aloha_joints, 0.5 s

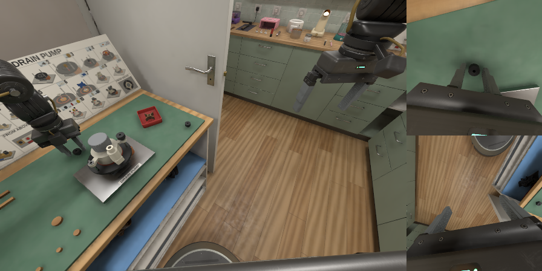R joints -29 140 53 117 -77 42 157, 425 -318 1125, 0 0 -100, 0 100 0, 110. L joints 118 53 -131 98 -70 14 -19, 504 456 894, 0 0 -100, 50 -87 0, 38. Torso joints 665. Camera 129 -5 1359, 67 -4 -74, -6 -100 0
[2.063, 0.931, -2.290, 1.713, -1.220, 0.243, -0.333, 0.34, -0.503, 2.448, 0.920, 2.044, -1.339, 0.734, 2.741, 1.00, 0.665]

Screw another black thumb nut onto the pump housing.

[2.063, 0.931, -2.290, 1.713, -1.220, 0.242, -0.332, 0.17, -0.503, 2.448, 0.920, 2.044, -1.339, 0.734, 2.741, 1.00, 0.665]
